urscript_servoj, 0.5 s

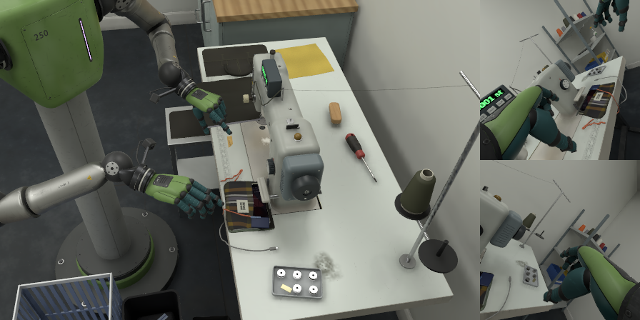R joints 29 26 -44 109 -5 -47 44, 612 -46 213, 58 20 -79, 75 25 62, 71, tips 20 7 127, 22 106 124, 4 80 124, -12 68 120, -24 49 101. L joints -22 40 -16 137 -22 -50 55, 417 237 142, 51 2 -86, -86 -1 -51, 62, tips 15 6 125, 15 -99 126, 6 -44 74, -10 -40 66, -22 -39 59. Camera 1101 -517 1127, -42 53 -74, 78 63 1
servoj([0.5061, 0.4526, -0.7754, 1.9042, -0.0829, -0.8175, 0.7715]) # right
rq_move(66) # right
set_thumb([0.020, 0.007, 0.127]) # right
set_index([0.022, 0.106, 0.124]) # right
set_middle([0.004, 0.080, 0.124]) # right
set_ring([-0.012, 0.068, 0.120]) # right
set_little([-0.024, 0.049, 0.101]) # right
servoj([-0.3872, 0.6947, -0.2836, 2.3931, -0.3924, -0.8786, 0.9539]) # left
rq_move(89) # left
set_thumb([0.015, 0.006, 0.125]) # left
set_index([0.015, -0.099, 0.126]) # left
set_middle([0.006, -0.044, 0.074]) # left
set_ring([-0.010, -0.040, 0.066]) # left
set_little([-0.022, -0.039, 0.059]) # left

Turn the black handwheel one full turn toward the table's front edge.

rq_move(0) # right
set_thumb([0.015, -0.013, 0.123]) # right
set_middle([0.004, 0.106, 0.125]) # right
set_ring([-0.013, 0.107, 0.121]) # right
set_little([-0.028, 0.105, 0.102]) # right
set_thumb([0.015, 0.006, 0.124]) # left
set_little([-0.021, -0.039, 0.059]) # left
